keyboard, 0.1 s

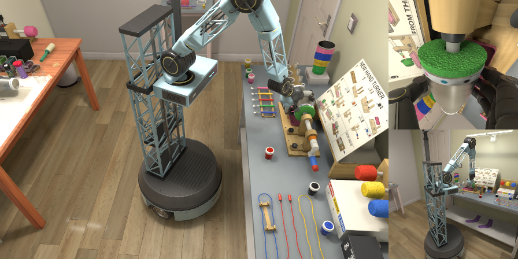R 542 1010 1193, 61 72 32, -78 63 6, 91, tips 0 -61 176, 30 53 178, 0 54 178, -30 54 178. Base. Camera 1132, -2 70 71, 100 3 0

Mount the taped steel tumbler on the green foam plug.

> s1 x15
